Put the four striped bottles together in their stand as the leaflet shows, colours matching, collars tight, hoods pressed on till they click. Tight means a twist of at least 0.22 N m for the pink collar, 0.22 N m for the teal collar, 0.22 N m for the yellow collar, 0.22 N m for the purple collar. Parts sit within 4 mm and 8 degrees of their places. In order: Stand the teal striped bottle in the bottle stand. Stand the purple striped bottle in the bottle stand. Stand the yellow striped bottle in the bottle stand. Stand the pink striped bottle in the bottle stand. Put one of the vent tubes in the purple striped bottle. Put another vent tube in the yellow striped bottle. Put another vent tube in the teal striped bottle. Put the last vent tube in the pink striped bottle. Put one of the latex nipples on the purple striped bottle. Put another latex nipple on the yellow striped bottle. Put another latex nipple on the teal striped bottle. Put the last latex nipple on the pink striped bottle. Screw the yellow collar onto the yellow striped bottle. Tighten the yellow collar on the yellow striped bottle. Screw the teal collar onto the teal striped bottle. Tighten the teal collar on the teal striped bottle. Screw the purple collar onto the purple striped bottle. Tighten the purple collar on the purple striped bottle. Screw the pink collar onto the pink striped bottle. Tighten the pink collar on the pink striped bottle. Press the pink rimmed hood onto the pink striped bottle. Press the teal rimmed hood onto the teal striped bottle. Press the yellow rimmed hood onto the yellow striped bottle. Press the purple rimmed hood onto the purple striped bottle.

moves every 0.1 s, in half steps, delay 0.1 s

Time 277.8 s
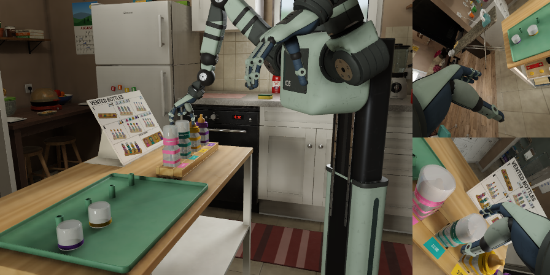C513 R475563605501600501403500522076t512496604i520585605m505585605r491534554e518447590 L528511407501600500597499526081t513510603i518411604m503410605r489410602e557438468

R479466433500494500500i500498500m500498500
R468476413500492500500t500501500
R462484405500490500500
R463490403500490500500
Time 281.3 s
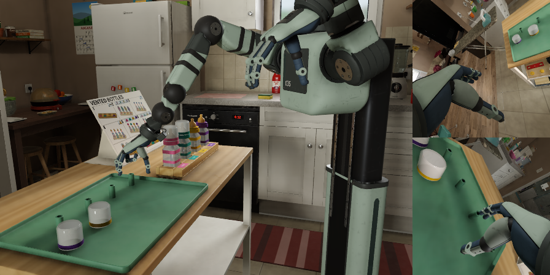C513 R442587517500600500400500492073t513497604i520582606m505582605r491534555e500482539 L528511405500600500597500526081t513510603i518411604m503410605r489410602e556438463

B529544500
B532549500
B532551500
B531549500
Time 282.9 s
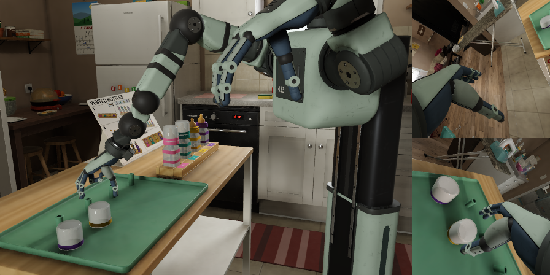C513 R428587474500600500400500492073t513497604i520582606m505582605r491534555e487482499 L514512360501600501597499526081t513510603i518411604m503410605r489410602e543438423

R501520504t500503500i500499500m500499500
R499544504t500507500i500496500m500495500
R499550502i500496500 L500500500
R499538502t500506500i500496500m500495500
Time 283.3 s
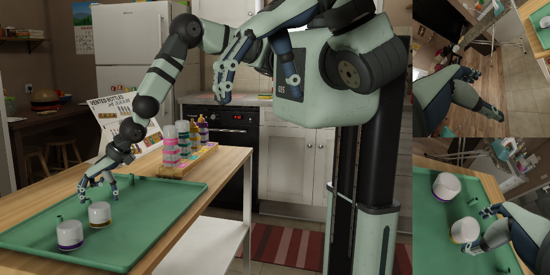C513 R428593474500600500400500492066t513501604i520579606m505580605r491534555e486488499 L514511361500600500597500526081t513510603i518411604m503410605r489410602e543438423

R501520502t500507500i500496500m500495500
Rt500506500i500496500m500495500
Rt500506500i500496500m500495500
Rt500505500i500496500m500495500
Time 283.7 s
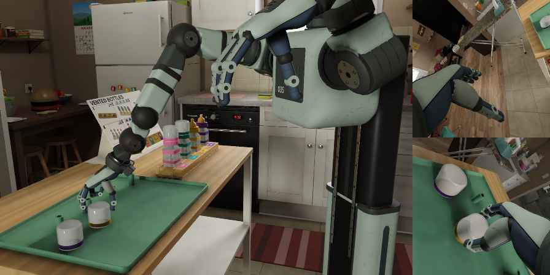C513 R428597474500600500400500492053t513508604i520574606m505574605r491534555e485490498 L514512361500600500597499526081t513510603i518411604m503410605r489410602e543438423

Rt500501500i500501500m501500500
Rt501515499i500494500m500494499r500500499
R502500501t502529494i499487499m500487497r500500497
R503496503t503537489i499481498m499481495
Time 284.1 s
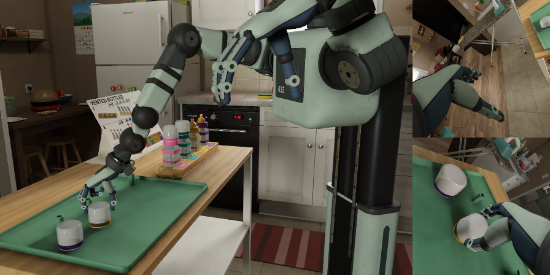C513 R428597474500600500400500492051t513510604i520574605m505573605r491534555e485490498 L514512361501600500597499526081t513510603i518411604m503410605r489410602e543438423

R505478510m500481496
R508458521500502500500t503536489i498479498m500480496r500500498
R516448545500504500500r500500498
R527448569500506500500r500500498
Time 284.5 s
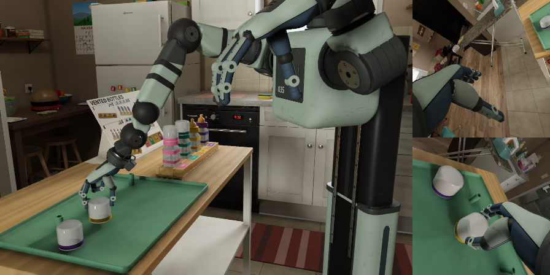C513 R429591477500600500400500493049t513511605i520573605m505572605r491534552e486482501 L514512361501600500597499526081t513510603i518411604m503410605r489410602e543438423

R534448588500508500500t502537488r500500498
R536450595500508500500
R536452595498508499500r500501498
R536452595499508498500
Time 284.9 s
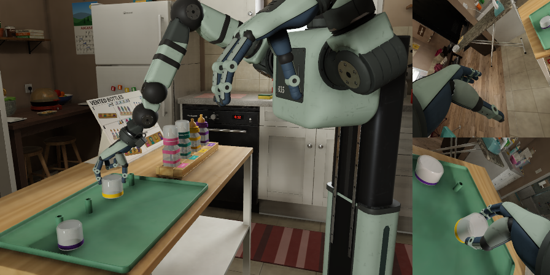C513 R435581495500600500400500498049t513511605i520573606m505572605r491534550e488468512 L514512361501600500597499526081t513510603i518411604m503410605r489410602e543438423

R538452595501510498500
R538452595500510500500t503537488r500501499
R536452595500510500500
R536452595500510500500
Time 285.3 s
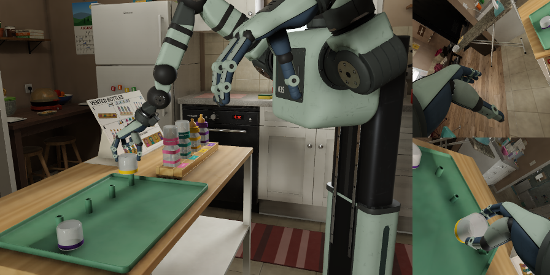C513 R443569518500600500400500506049t513511605i520573606m505572605r491535548e493456525 L514512361501600500597499526081t513510603i518411604m503410605r489410602e543438423

R536452595500510500500
R538452595500510500500
R538452593501510498500
R536452593501510498500
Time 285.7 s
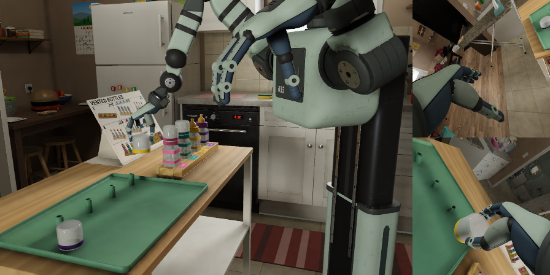C513 R450559538500600500401500513049t513511605i520573606m505572605r491536548e503447541 L514512361501600500597499526081t513510603i518411604m503410605r489410602e543438423

R536452593500510500500
R536452593500510500500
R538454593500510500500e559474525
R538456595500510500500e542474492
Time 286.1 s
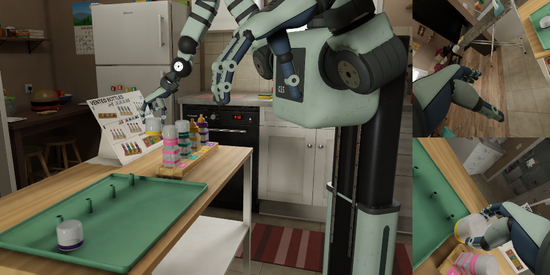C513 R457550555500600500402500520049t513511605i520573606m505572605r491536548e517440552 L514511361501600500597499526081t513510603i518411604m503410605r489410602e543438423

R536458595500510500500e527480479
R535464597500512500500e514490483
R538472602500512500500e499498489
R542480603502510501500e484506499
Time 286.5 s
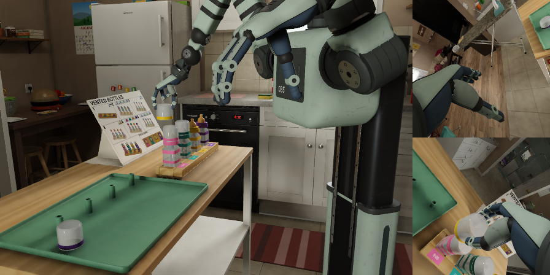C513 R464542576500600499404500528049t513511605i520573606m505572605r491536548e521438549 L514512361501600500597499526081t513510603i518411604m503410605r489410602e543439423

R541492605502510499500e469516511
R541502605501512498500e461528526
R539512604500510500500e453540538
R540520600502510501500e453548550
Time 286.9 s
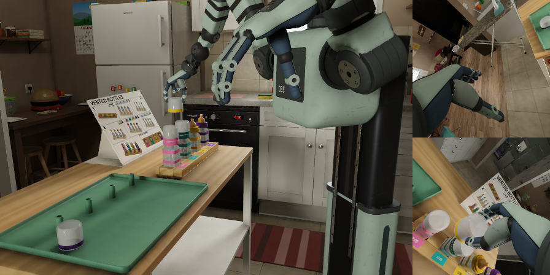C513 R473542601500600500407500536049t513511605i520573606m505572605r491536548e514443554 L514512361501600500597499526081t513510603i518411604m503410605r489410602e543439423

R541528598502510501500e474546565
R540532596500510500500e499542577
R538530587500508500500e511540574
R533526577500506500500e503540559
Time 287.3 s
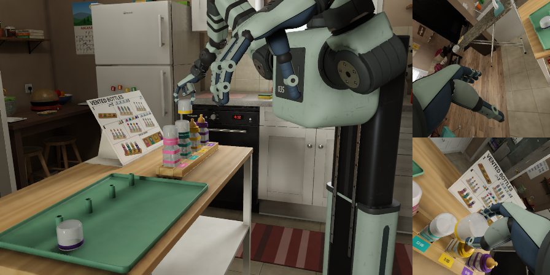C513 R480548622500600500409501542049t513511605i520573606m505572605r491536548e512452569 L514511361501600500597499526081t513510603i518411604m503410605r489410602e543438423

R525520560502504501500e493540542
R518514543502504501500e495532530
R510506522
hold
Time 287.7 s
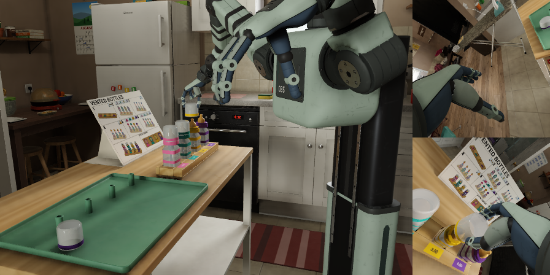C513 R484552632500600500411500545049t513511605i520573606m505572605r491536548e511458576 L514511362501600500597499526081t513510603i518411604m503410605r489410602e543438423

hold
hold
R502498499
hold
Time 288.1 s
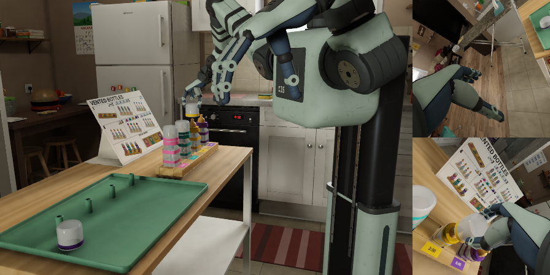C513 R484552632500600500411500545049t513511605i520573606m505572605r491536548e511458576 L514511361501600500597499526081t513510603i518411604m503410605r489410602e543438423

R503498497
R502498494
hold
hold
hold
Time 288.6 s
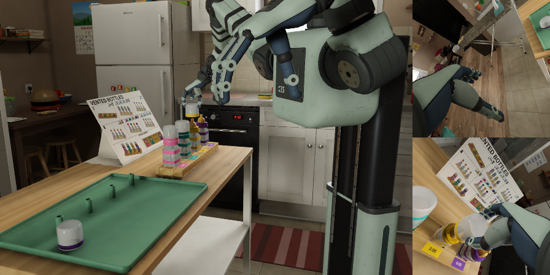C513 R484552631500600500411500545049t513511605i520573606m505572605r491536548e511458576 L514511361501600500597499526081t513510603i518411604m503410605r489410602e543438423

R503510497
R504524495
R503536497
R502542499
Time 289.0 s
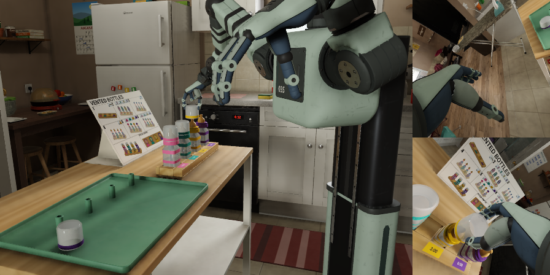C513 R484557631500600500411500545049t513511605i520573606m505572605r491536548e510461578 L514511361501600500597499526081t513510603i518411604m503410605r489410602e543438423

R502536499
R502526499500502500500
R502516499500516500500
R503512497500530500500
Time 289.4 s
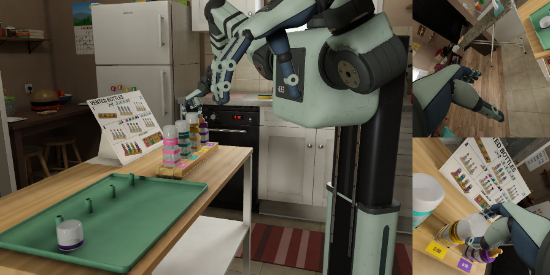C513 R484563631500600500412500547049t513511605i520573606m505572605r491536548e509464580 L514511362501600500597499526081t513510603i518411604m503410605r489410602e543438423

R501508496502536501500
R501508498502536501500
R502512499500522500500
R504516499500508500500
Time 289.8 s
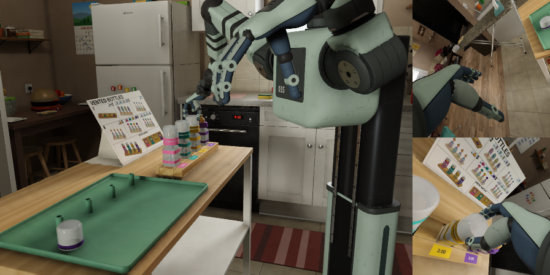C513 R483565631500600500426500567049t512511605i520573606m505572605r491536548e506463576 L514512361501600500597499526081t513510603i518411604m503410605r489410602e543438423

R504522499
R504526501t505537488r500501499
R504526501
hold
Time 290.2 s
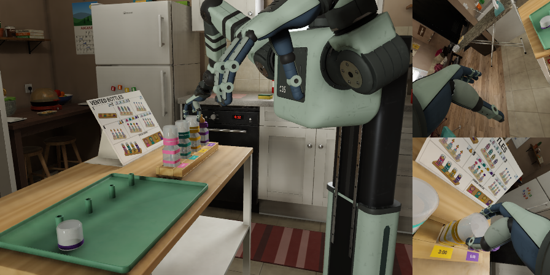C513 R484566631499600501426499568049t512511604i520573606m505572605r491536547e506464577 L514512360500600501597500526081t513510603i518411604m503410605r489410602e542438423

R502514501
R504502501
R504490501
R502478501
